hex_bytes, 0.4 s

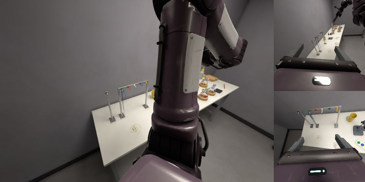R 168 254 486, -54 73 42, 75 19 63, 110. L -367 209 53, 50 13 85, 78 36 -51, 110. Camera 746, 0 56 83, 100 0 0

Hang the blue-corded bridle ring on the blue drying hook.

8227E58627EE7EA7F72098057FC804800800800000
